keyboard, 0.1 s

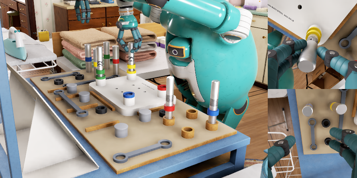R -241 238 1562, 0 100 0, 51 0 -86, 56, tips 0 -37 145, 12 36 147, -12 36 147. L -17 343 1404, 9 100 -3, -86 10 49, 18, tips 0 16 143, 12 -17 146, -12 -22 146. Base. Camera 516, 0 35 94, 100 0 0

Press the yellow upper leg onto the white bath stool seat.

L> r7 z10 thumb 0 7 1 index 0 -7 0 middle 0 -6 0
